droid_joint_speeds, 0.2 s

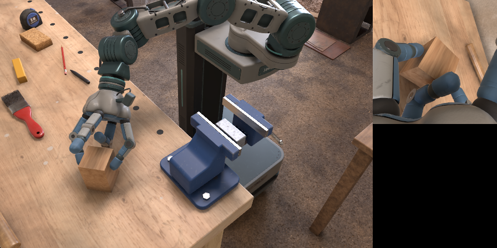R joints 10 102 59 52 -53 23 70, 236 -673 954, 54 -62 -56, -75 -66 0, 56, tips 0 -37 158, 126 0 136, 0 37 159, 23 0 98. Torso joints 543. Camera 705 -791 1549, -53 42 -74, 63 78 0

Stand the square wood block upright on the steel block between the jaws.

[0.00, 0.00, 0.00, 0.00, 0.00, 0.00, 0.00, 0.75, 0.000, 0.006, -0.004, 0.000, 0.000, 0.000, 0.000, 0.000, -0.005, 0.000, 0.000, 0.000, 0.000]
